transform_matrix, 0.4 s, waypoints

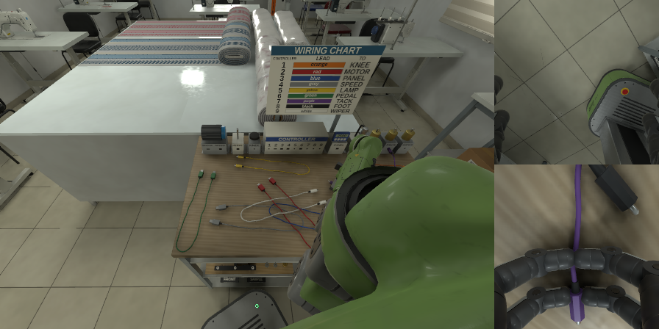R 297 -612 -2, 0 0 -100, -32 95 0, 0, tips 19 -7 130, 18 4 130, -18 10 128, -18 -12 129. L 299 499 26, 0 0 -100, 38 -93 0, 126, tips 18 74 147, 18 -74 147, -18 -74 147, -18 74 147. Base. Head -30 50. Camera 99 -39 703, 56 -32 -76, -50 -87 0
right matrix: -0.946 -0.324 0.001 0.297 -0.324 0.946 -0.001 -0.612 -0.001 -0.001 -1.000 -0.002; gripper: 0.000; thumb: 0.019 -0.007 0.130; index: 0.018 0.004 0.130; middle: -0.018 0.010 0.128; ring: -0.018 -0.012 0.129
left matrix: 0.926 0.378 -0.004 0.299 0.378 -0.926 0.002 0.499 -0.003 -0.004 -1.000 0.026; gripper: 0.126; thumb: 0.018 0.074 0.147; index: 0.018 -0.074 0.147; middle: -0.018 -0.074 0.147; ring: -0.018 0.074 0.147
base: 0.000 0.000 0.000
head: -0.524 0.868

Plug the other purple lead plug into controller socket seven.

right matrix: -0.966 -0.260 -0.001 0.310 -0.260 0.966 -0.001 -0.608 0.001 0.000 -1.000 0.028; thumb: 0.019 0.008 0.118; index: 0.018 -0.019 0.111; middle: -0.018 -0.012 0.113; ring: -0.018 0.011 0.113
left matrix: 0.926 0.378 -0.003 0.299 0.378 -0.926 0.002 0.499 -0.002 -0.003 -1.000 0.026
